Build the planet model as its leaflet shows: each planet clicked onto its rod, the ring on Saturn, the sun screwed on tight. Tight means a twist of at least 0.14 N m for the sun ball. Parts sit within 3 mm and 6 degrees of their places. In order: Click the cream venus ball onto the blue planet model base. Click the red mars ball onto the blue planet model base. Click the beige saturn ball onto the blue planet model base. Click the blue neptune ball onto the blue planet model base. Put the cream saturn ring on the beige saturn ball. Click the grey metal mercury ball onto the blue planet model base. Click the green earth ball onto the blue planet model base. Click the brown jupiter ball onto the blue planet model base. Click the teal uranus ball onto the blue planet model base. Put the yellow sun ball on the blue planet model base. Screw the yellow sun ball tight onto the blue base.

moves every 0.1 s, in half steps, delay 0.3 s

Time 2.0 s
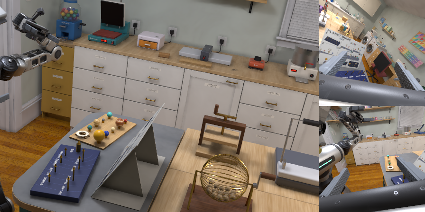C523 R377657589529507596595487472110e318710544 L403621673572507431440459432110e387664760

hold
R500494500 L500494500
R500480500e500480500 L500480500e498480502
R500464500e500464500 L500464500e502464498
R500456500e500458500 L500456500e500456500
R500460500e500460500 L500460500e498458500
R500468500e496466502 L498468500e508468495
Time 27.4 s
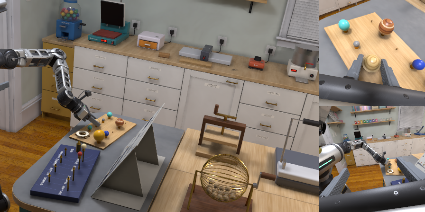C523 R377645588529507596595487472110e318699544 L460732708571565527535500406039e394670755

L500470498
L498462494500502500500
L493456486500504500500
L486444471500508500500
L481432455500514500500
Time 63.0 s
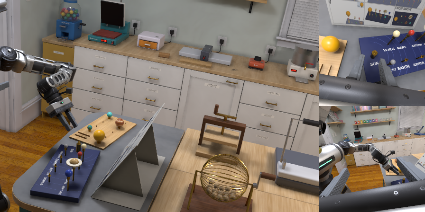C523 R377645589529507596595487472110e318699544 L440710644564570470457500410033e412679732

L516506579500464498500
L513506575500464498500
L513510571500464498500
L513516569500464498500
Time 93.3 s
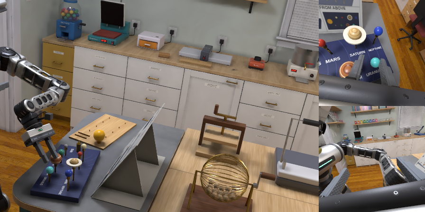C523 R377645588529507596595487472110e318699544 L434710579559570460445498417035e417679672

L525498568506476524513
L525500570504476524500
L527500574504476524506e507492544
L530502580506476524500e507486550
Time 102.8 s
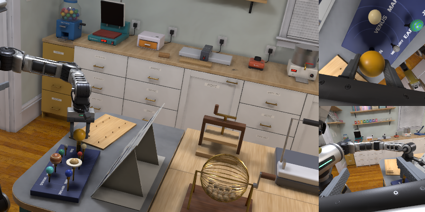C523 R377645589529507596595487472110e318699544 L448716635500600500400500497051e424668702

L500502498498608500500
L500502498498608500500
L500502498500606500500
L500502498498606500500
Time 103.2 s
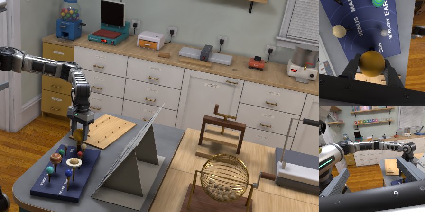C523 R377645589529507596595487472110e318699544 L448716635500600500422500563051e424668702

L500502498498606500500
L500502498498606500500
L498502498498606500500
L498502500498604500500
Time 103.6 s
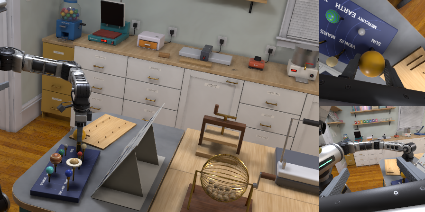C523 R377645589529507596595487472110e318699544 L448716635500600500502500600051e424667703

L498502500500584500500
L500502500500560500512
L500502500500532502500
L500502500
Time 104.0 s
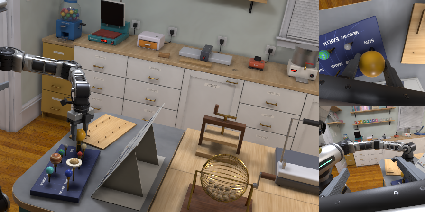C523 R377645588529507596595487472110e318699544 L448716635500600500566500575051e424666703

hold
L500498500500492498500
L500498500500454498500
L500500500500414500500
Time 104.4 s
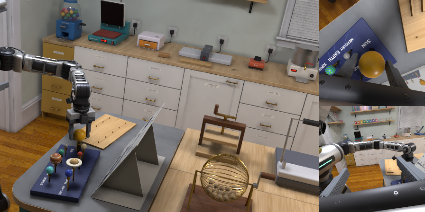C523 R377645588529507596595487472110e318699544 L448717635499600500585500553063e424666703

L500502500500396500500
L500500500500392500500
L500500500500392500500e500494502
L500500500500392500500
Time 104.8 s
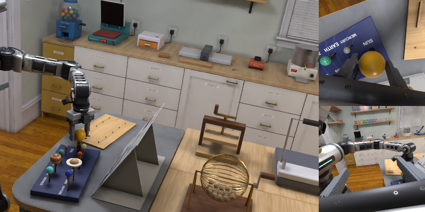C523 R377645589529507596595487472110e318699544 L448717635500600500554500584063e424667703

L500500500498392500500
L500500500498392500500
L500500500500392500500
L500500500500392500500
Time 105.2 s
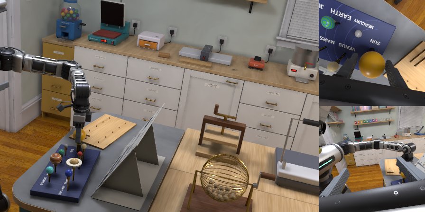C523 R377645588529507596595487472110e318699544 L448717635500600500474500597063e424667703

L500500500500394500500
L500500500500394500500
L500500500500392500500
L500500500500392500500
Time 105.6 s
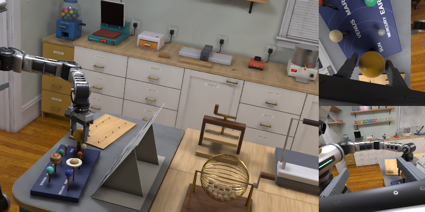C523 R377645588529507596595487472110e318699544 L448717635500600500412500547063e424668703

L500500500500392500500
L500500500500392500500
L500500500500392500500
L500500500500392500500
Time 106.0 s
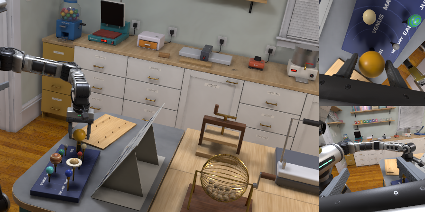C523 R377645588529507596595487472110e318699544 L448717635500600500406500467063e424669703

L500500500500392500500
L500500500500392500500
L500500500500394500500
L500500500500394500500
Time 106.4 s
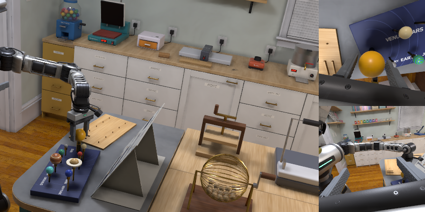C523 R377645588529507596595487472110e318699544 L448717635500600500451500413063e423670702

L500502500500392500500
L500502500500392500500
L500500498500392500500
L500498500500396500500
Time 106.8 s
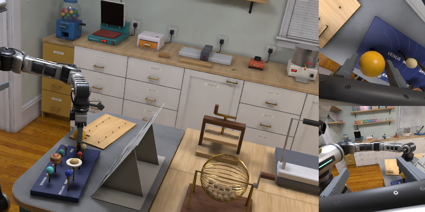C523 R377645588529507596595487472110e318699544 L448716635500600500530500405063e423671702

L500500500500416500500
L500500500500440500500
L500500500500468500500
hold
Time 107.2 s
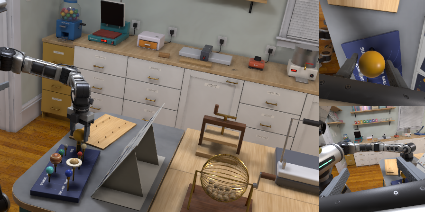C523 R377645588529507596595487472110e318699544 L448717635500600500590500456063e423673702

hold
L500500500500500500480
hold
hold
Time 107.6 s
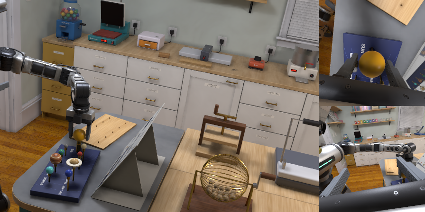C523 R377645588529507596595487472110e318699544 L448717635500600500599500484063e423674702

hold
L500500500500508500500
L500500500500546500500
L500500500500588500500
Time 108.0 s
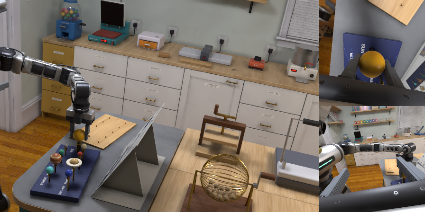C523 R377645588529507596595487472110e318699544 L448717635500600500599500484051e423674702

L500500500500604500500
L500500500500606500500
L500500500500608500500
L500500500500608500500
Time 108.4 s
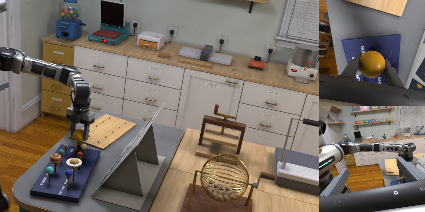C523 R377645588529507596595487472110e318699544 L448717635500600500587500451051e423673702

L500500500500608500500
L500500500500608500500
L500500500500608500500
L500500500500608500500
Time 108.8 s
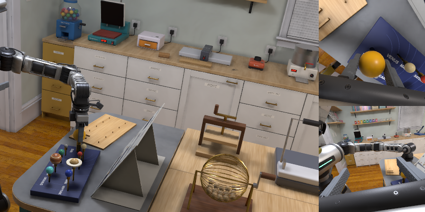C523 R377645589529507596595487472110e318699544 L448717635500600500514500401051e423671702

L500500498500608500500
L500500498500608500500
L500500498500608500500
L500500498500608500500
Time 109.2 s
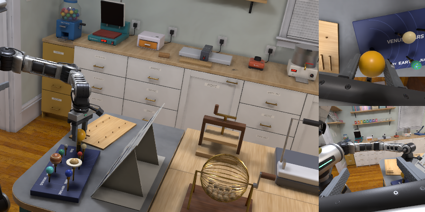C523 R377645589529507596595487472110e318699544 L448717635500600500437500423051e423670702

L500500498500608500500
L500500498500608500500
L500500498500608500500
L500500498500608500500
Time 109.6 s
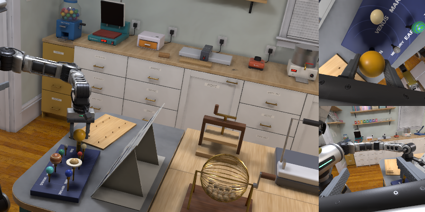C523 R377645589529507596595487472110e318699544 L448717635500600500400500494051e424669702

L500500498498608500500
L500500498498608500500
L500500498500608500500
L498500498500608500500
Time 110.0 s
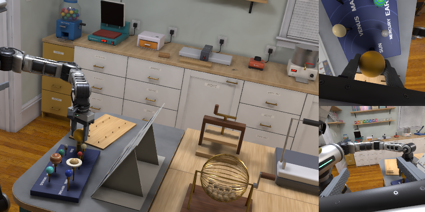C523 R377645589529507596595487472110e318699544 L448717635500600500421500561051e424668702

L498500498500608500500
L498500498500608500500
L498500500498608500500
L498500500500604500500
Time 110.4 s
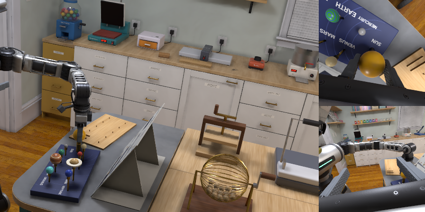C523 R377645589529507596595487472110e318699544 L448717635500600500491500600051e424668703

L498500500500584500500
L498500500500560500511
L498500500500532500500
L500500500498502500500
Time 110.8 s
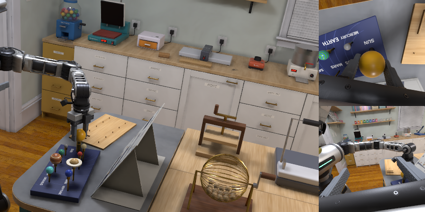C523 R377645588529507596595487472110e318699544 L448717635500600500566500575051e424667703

L502500500500456500500e500492502
L502500500500414500500
L500500500500396500500
L500502502500392500500
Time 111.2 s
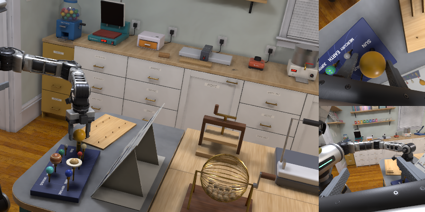C523 R377645588529507596595487472110e318699544 L448717635500600500581500559062e424666703

L500500500500392500500
L500500500500392500500
L500500500500392500500
L500500500500392500500
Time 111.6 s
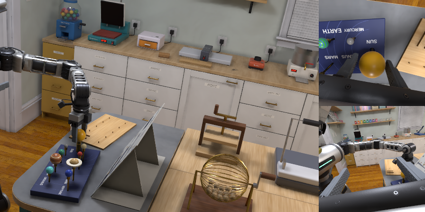C523 R377645589529507596595487472110e318699544 L448717635500600500515500599062e424667703

L500500500500392500500
L500500500500392500500
L500500500498392500500
L500500500500392500500
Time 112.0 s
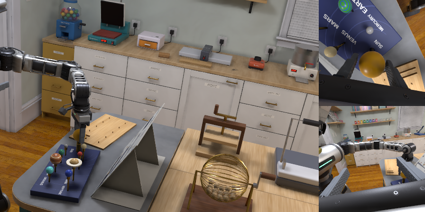C523 R377645589529507596595487472110e318699544 L448717635500600500446500584062e424667703

L500500500500392500500
L500500500500392500500
L500500500500394500500
L500500500500394500500
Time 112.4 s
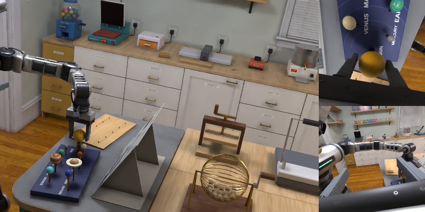C523 R377645589529507596595487472110e318699544 L448717635500600500400500507062e424669703

L500500500500392500500
L500500500500392500500
L500500500500392500500
L500500500500392500500
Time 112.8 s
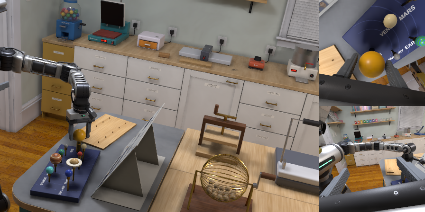C523 R377645589529507596595487472110e318699544 L448717635500600500420500440062e423670702

L500500500500392500500
L500500500500392500500
L500500500500392500500
L500500498500394500500e500500498
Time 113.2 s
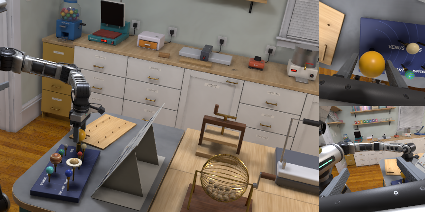C523 R377645588529507596595487472110e318699544 L448717635500600500490500401062e423671702

L500500500500394500500
L500500500500396500500
L498502500500416502500
L498500500500440502500
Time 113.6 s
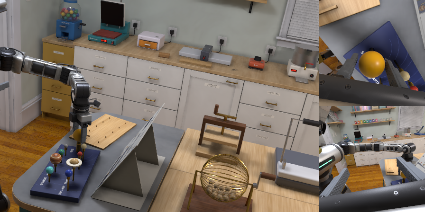C523 R377645589529507596595487472110e318699544 L448717635500600500566500425062e423672702

L500500500500468500500
hold
hold
L500500500500500500500
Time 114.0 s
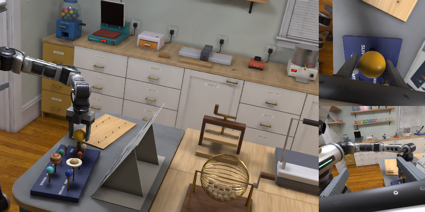C523 R377645588529507596595487472110e318699544 L448717635500600500598500479062e423673702

hold
L500498500500500500480
hold
L500500500
hold
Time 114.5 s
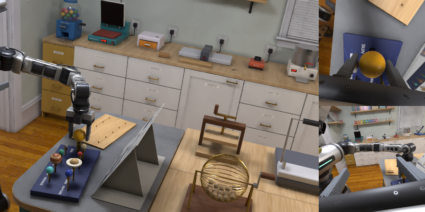C523 R377645588529507596595487472110e318699544 L448717635500600500599500483062e423673702

L500500500500508500500
L500500500500546500500
L500500500500586500500
L500500500500604500500
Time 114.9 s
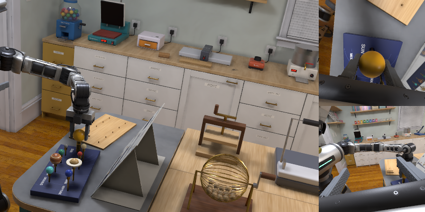C523 R377645588529507596595487472110e318699544 L448717635500600500599500483051e423673702

L500500500500608500500
L500500500500608500500
L500500500500608500500
L502500500500608500500
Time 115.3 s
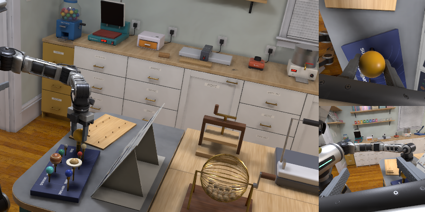C523 R377645589529507596595487472110e318699544 L448717635500600500576500435051e423672702

L502500500500608500500
L502500500500606500500
L502500498500606500500
L502500498500608500500
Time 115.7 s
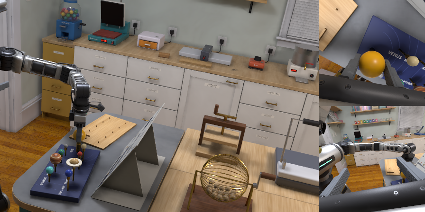C523 R377645589529507596595487472110e318699544 L448717635500600500503500400051e423671702

L502500498500608500500
L500500498500608500500
L500500498498608500500
L500500498498608500500
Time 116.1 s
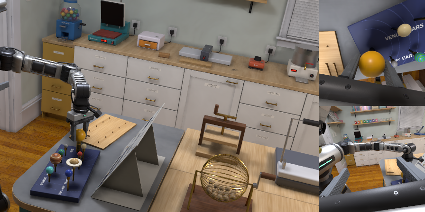C523 R377645589529507596595487472110e318699544 L448717635500600500422500437051e423670702

L500500498500608500500
L500500498500608500500
L500500498500608500500
L500500498500608500500
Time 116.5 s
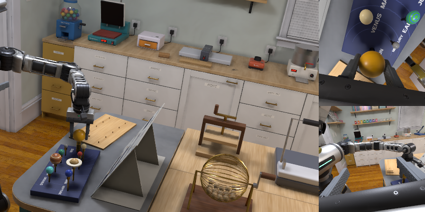C523 R377645589529507596595487472110e318699544 L448717635500600500400500504051e424669703

L500500498500608500500
L500500498500608500500
L500500498500608500500
L500500498500608500500
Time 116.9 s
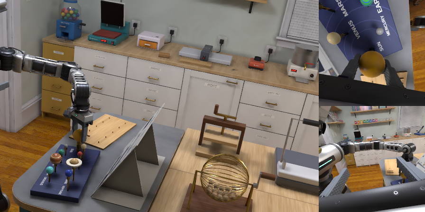C523 R377645589529507596595487472110e318699544 L448717635500600500435500576051e424668703

L500500498500608500500
L500500498500608500500
L500500500500604500500
L500500500500584500500
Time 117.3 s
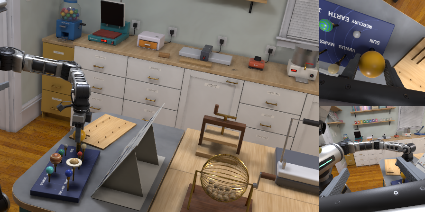C523 R377645589529507596595487472110e318699544 L448717635500600500522500598051e424667703

L500500500500560500511
L500500500500532500500
L500500500
hold
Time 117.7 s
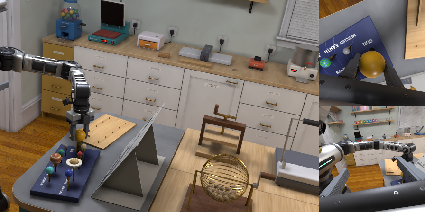C523 R377645588529507596595487472110e318699544 L448717635500600500576500565051e424667703

L500500500500492500500
L500500500500458500500
L500500500500422500500
L500500500500404500500
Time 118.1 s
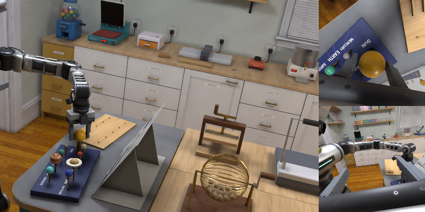C523 R377645588529507596595487472110e318699544 L448717635500600500584500554062e424666703

L500500500500402500500
L500500500500402500500e500494502
L500500500500402500500
L500500500500402500500
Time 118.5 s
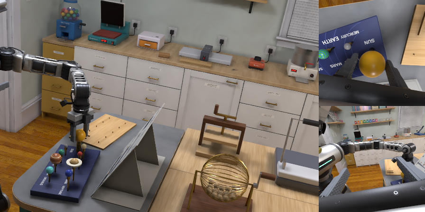C523 R377645588529507596595487472110e318699544 L448717635500600500548500588062e424667703

L500500500500402500500
L500500500498402500500
L500500500498402500500
L500500500500400500500
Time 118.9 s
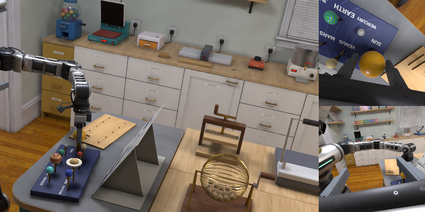C523 R377645588529507596595487472110e318699544 L448717635500600500467500594062e424667703

L500500500500400500500
L500500500500402500500
L500500500500402500500
L500500500500402500500
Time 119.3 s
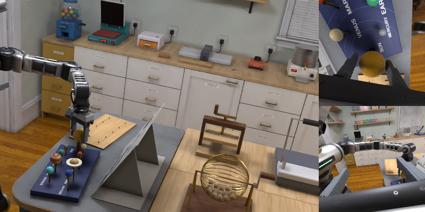C523 R377645589529507596595487472110e318699544 L448717635500600500411500546062e424668703

L500500500500406500500
L500500500500422500500
L500502500500442500500
L500502500500468500500
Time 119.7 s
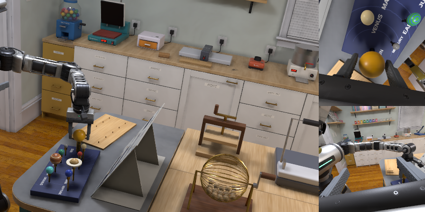C523 R377645588529507596595487472110e318699544 L448717635500600500402500482062e424669703

hold
hold
L500500500500500500493
hold
